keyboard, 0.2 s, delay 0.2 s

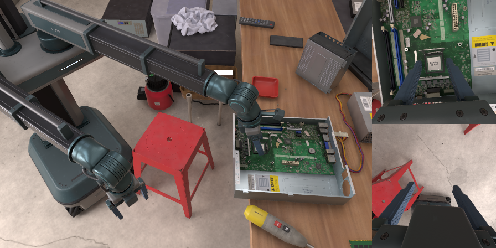R -193 799 289, 0 100 0, -77 0 -64, 80. L 212 784 485, 35 94 -3, -9 0 -100, 51. Camera 1574, -3 81 59, 100 4 0

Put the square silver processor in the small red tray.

L> f1
